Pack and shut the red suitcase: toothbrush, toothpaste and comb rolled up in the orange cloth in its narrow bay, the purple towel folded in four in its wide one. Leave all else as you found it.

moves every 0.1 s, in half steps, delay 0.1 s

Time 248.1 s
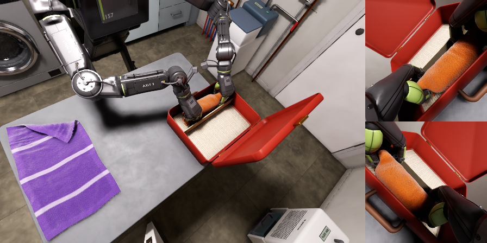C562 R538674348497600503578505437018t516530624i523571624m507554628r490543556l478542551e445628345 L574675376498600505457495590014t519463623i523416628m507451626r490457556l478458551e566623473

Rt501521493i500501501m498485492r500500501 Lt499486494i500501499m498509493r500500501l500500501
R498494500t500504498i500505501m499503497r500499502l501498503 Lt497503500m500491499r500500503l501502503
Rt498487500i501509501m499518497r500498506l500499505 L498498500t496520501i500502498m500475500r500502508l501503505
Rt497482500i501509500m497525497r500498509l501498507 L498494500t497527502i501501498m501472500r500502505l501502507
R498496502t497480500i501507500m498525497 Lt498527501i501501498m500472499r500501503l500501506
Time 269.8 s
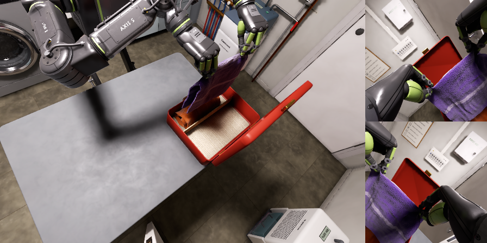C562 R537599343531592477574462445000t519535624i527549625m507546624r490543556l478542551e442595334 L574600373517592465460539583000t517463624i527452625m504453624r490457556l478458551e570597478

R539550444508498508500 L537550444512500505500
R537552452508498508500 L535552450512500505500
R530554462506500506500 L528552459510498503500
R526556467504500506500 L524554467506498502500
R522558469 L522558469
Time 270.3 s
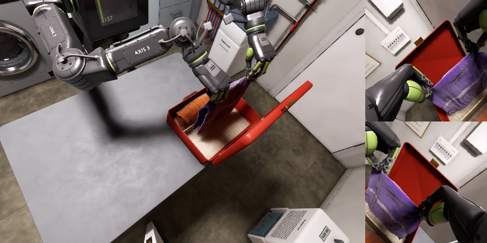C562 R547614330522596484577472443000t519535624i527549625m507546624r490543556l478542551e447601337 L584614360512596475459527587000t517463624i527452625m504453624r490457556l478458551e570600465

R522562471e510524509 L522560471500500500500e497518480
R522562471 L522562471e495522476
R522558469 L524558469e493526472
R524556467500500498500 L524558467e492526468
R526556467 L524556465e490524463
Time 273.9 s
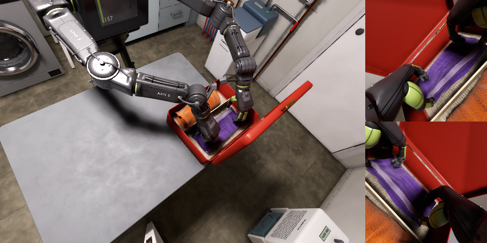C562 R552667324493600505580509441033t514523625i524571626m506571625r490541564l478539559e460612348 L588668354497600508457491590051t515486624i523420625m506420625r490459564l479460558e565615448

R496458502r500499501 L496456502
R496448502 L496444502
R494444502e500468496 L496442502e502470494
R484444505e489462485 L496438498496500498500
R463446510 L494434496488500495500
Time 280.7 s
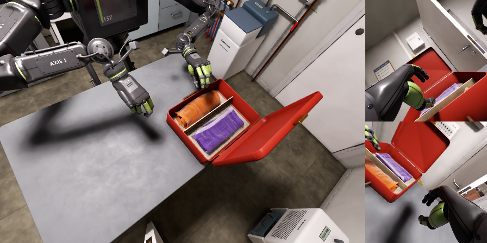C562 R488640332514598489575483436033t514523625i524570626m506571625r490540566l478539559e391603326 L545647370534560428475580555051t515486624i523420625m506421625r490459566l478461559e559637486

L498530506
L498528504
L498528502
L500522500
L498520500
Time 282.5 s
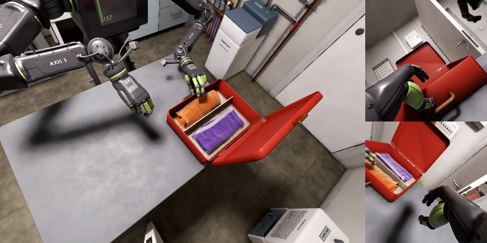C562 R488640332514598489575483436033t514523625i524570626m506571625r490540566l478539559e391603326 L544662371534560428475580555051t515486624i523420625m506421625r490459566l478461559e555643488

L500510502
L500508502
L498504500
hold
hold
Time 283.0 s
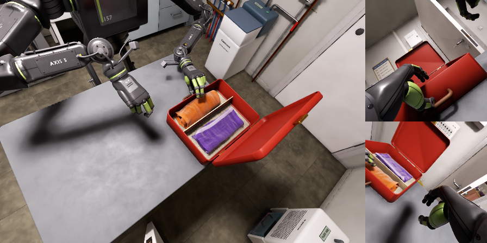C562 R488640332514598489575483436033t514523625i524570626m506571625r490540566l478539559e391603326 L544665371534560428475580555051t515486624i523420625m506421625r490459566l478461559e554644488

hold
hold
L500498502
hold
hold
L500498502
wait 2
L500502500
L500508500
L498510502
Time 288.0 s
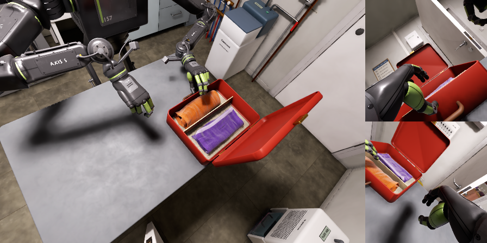C562 R488639332514598489575483436033t515523625i524570626m506571625r490540566l478539559e391603326 L546655369533560428475580555061t520497622i523420625m506421625r490459566l478461559e557640487

L545416452504500500500t496487502
L549418446504500502500t497491501e528452453
L549418446t499497500
L549418446502500502500
L547418446504500502500
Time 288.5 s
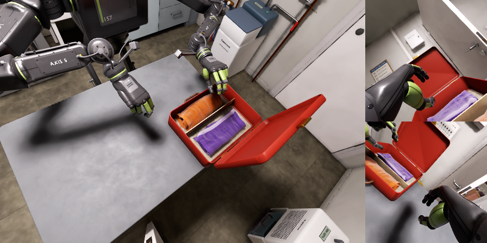C562 R488640332514598489575483436033t514523625i524570626m506571625r490540566l478539559e391603326 L559634355533563430474578557050t515485624i523420625m506421625r490459566l478461559e564629476

L549416446504500500500
L549418446e514444453
L549420446502500502500e511442450
L547420446504500502500
L549420446
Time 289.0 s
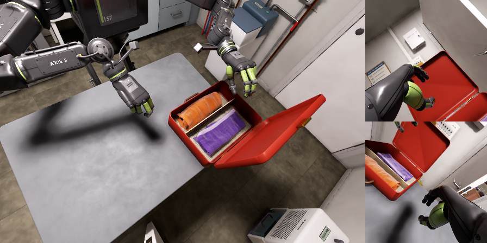C562 R488640332513598489575483436033t514523625i524570626m506571625r490540566l478539559e391603326 L572612340532566432472575560050t515485624i523420625m506421625r490459566l478461559e568616463

L549422448502500500500
L547428450504500502500
L543436452
L538448454
L534460460
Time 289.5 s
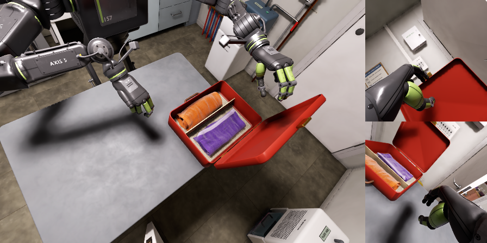C562 R488640332514598489575483436033t515523625i524570626m506571625r490540566l478539559e391603326 L585594326530568434472573562050t515485624i523420625m506421625r490459566l478461559e567601449

L530470466
L526478471e484472465
L517488481
L508492492
hold
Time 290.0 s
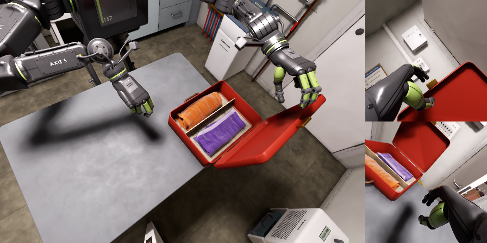C562 R488640332514598489575483436033t514523625i524570626m506571625r490540566l478539559e391603326 L592588318531568434472573562050t515485624i523420625m506421625r490459566l478461559e563593439

L500498502
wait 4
L498498504
hold
L498498504
hold
hold
L504500496
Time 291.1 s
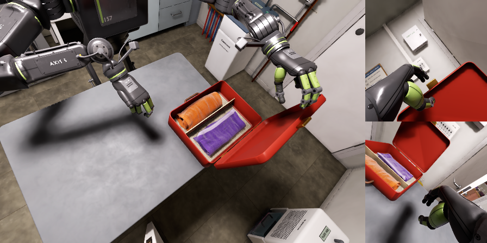C562 R488640332514598489575483436033t515523625i524570626m506571625r490540566l478539559e391603326 L592588318531568434472573562050t515485624i523420625m506421625r490459566l478461559e563593439

L511502489
L517504477502500500500
L524506469
L526512465502500500500
L526514467
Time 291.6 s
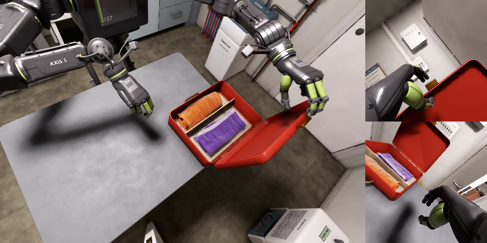C562 R488640332514598489575483436033t514523625i524570626m506571625r490540566l478539559e391603326 L597590312530569434471572563050t515485624i523420625m506421625r490459566l478461559e560592433

L517518479500500500500
L506522494
L495522512
L483512523502500500500
L472502537504500502500i500501500
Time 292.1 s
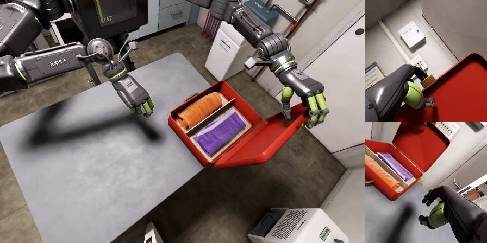C562 R488640332514598489575483436033t514523625i524570626m506571625r490540566l478539559e391603326 L599595309530569435471572563051t515485624i523419625m506421625r490459566l478461559e556592427

L466494544e530502546
L461490552504500502500i500502500
L457490556506500502500
L451494560506500502500
L447496563506500502500i501502500
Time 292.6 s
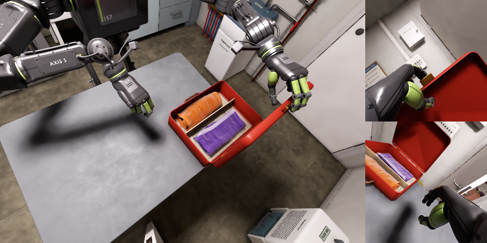C562 R488640332514598489575483436033t514523625i524570626m506571625r490540566l478539559e391602326 L590594321529572438470569566050t515485624i523420625m506421625r490459566l478461559e564594440

L444502569506500502500
L440506573506502502500e517502559
L438516575i500499500e515508559
L438524575500500500500e513518559
Re504500500 L438532573496500500500i499499500e509526559
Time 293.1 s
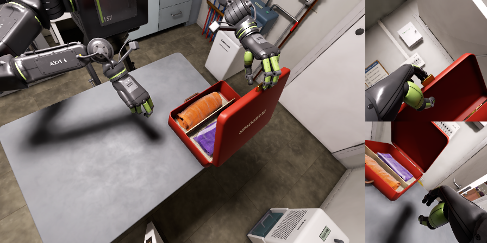C562 R488640332514598489575483436033t514523625i524570626m506571625r490540566l478539559e391603326 L574597340528575440469566568049t515485624i524421625m506421625r490459566l478461559e569596456

L440540571494502498500e505530556
L442552567492502496500e503540556
L443558561488500495500e499546550
L445568551486500495500e494554538
L448572541484500493500e492556532
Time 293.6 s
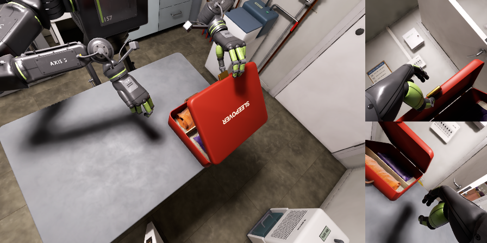C562 R488639332514598489575482436033t514523625i524570626m506571625r490540566l478539559e391603326 L559609357531568434471573562051t515486624i523421625m506421625r490459566l478461559e570606472

L454582536488500493500
L462582534492500496500
L472580531494500498500t501499501
L477578525
L483570519498502500500
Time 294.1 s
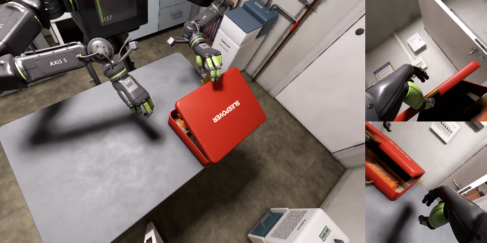C562 R488640332514598489575483436033t514523625i524570626m506571625r490540566l478539559e391603326 L549631366534561428474579555051t515486624i523421625m506421625r490459566l478461559e567621480

L485562515e489526513
L489554513e492518508
L489548511
L491540510
L491534510t500499499
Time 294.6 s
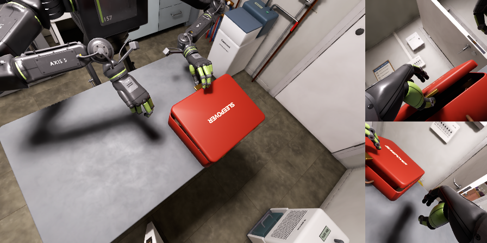C562 R488640332514598489575483436033t514523625i524570626m506571625r490540566l478539559e391603326 L546646370533560427475580555051t515486625i523421625m506421625r490459566l478461559e564628484

L494530508
L496528506
L498528504
L500528502t500501500
L498524502
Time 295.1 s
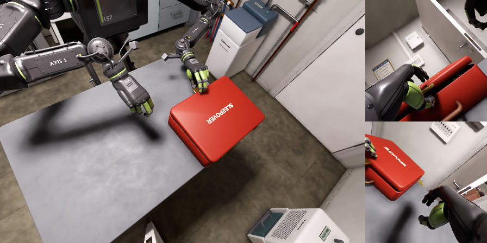C562 R488640332514598489575483436033t514523625i524570626m506571625r490540566l478539559e391603326 L545655371533560427475580555049t515485624i523421625m506421625r490459566l478461559e562632485

L498520500
L498518500e498504494
L500522500500500500500
L500524500i500503500m500503500
L500526500i500504500m500505500
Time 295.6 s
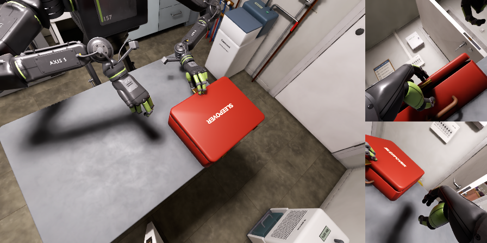C562 R488639332514598489575482436033t514523625i524570626m506571625r490540566l478539559e391603326 L544659371534558426476581553054t515486624i524417625m506417625r490459566l478461559e561634484

L500526498i500506500
L502524498i500508500m500508500
L502520498i500509500m500509500
Lm500510500
Li500509500
Li500509500m500510499
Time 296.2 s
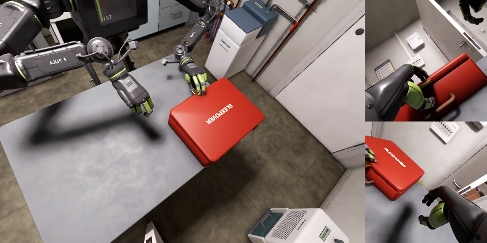C562 R488639332514598489575482436033t515523625i524570626m506571625r490540566l478539559e391603326 L544660371534558426476582552053t515486624i524418625m506417626r490459566l478461559e560636485

Li500509500m500511499
L500510498i500510500m500511499
L500500500m500512499
L498488502
L496478506i499508499m499509498
L485474517i499505499
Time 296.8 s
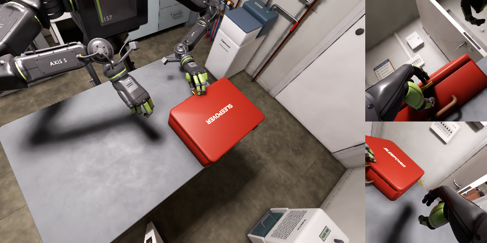C562 R488640332513598489575483436033t515523625i524570626m506571625r490540566l478539559e391603326 L544658371533559427475581554046t515486624i524425626m507425626r490459566l478461559e561635485

L474474529i499499500m500500499
L464478536i500494500m500494501e501492512
L458480538i500493500m500492501
L448476529498508498500
L443470519498516498500
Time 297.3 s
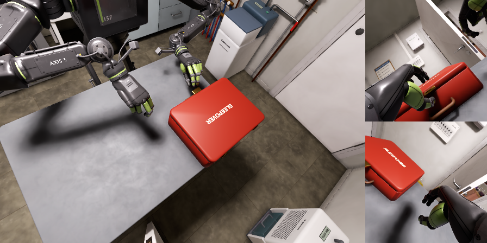C562 R488639332514598489575482436033t514523625i524570626m506571625r490540566l478539559e391603326 L536653379533560427476580555048t515486624i523422625m506423625r490459566l478461559e561633488

L439466513498520500500
L441466509496518500500
L452472505496514498500
L468482502498510498500
L484490501498506500500
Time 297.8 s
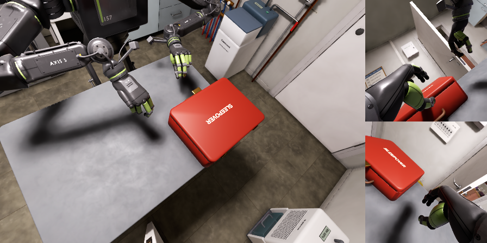C562 R488640332514598489575483436033t514523625i524570626m506571625r490540566l478539559e391603326 L522645381522557421485582555050t515486624i523421625m506421625r490459566l478461559e561633488

hold
hold
hold
hold
hold
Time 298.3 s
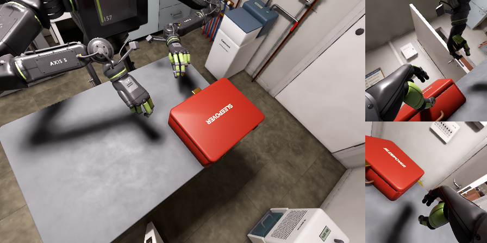C562 R488640332514598489575483436033t514523625i524570626m506571625r490540566l478539559e391603326 L520644381521557420486582555050t515486624i523421625m506421625r490459566l478461559e561633488

hold
hold
hold
hold
hold
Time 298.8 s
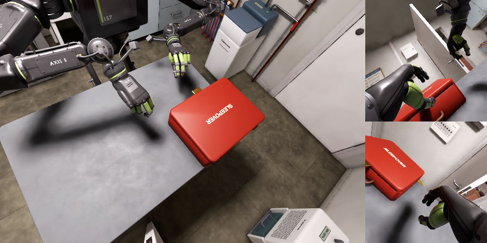C562 R488640332514598489575483436033t514523625i524570626m506571625r490540566l478539559e391603326 L521644381521557421486582555050t515486624i523421625m506421625r490459566l478461559e561633488

done
